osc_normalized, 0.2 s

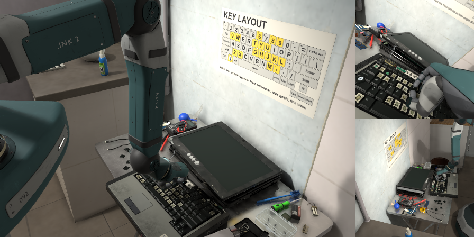R 338 367 39, -12 18 -98, 83 55 0, 4, tips 18 32 107, 18 59 108, 6 44 70. Base. Camera 387 -313 695, -4 86 -51, 100 5 0

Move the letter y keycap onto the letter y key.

[-0.004, -0.004, 0.070, 0.000, 0.000, 0.000, 0.97, 0.000, 0.000, 0.000, 0.000, 0.000, 0.000, 0.000, 0.000, 0.000, 0.000, 0.000, 0.000]
